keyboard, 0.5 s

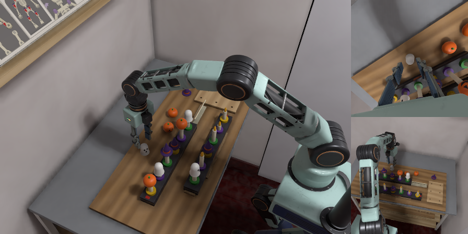R -141 936 760, -1 100 0, 66 1 75, 46. Base. Camera 1035, -1 73 68, 100 1 0

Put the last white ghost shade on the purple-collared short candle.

> f38 w1 q1
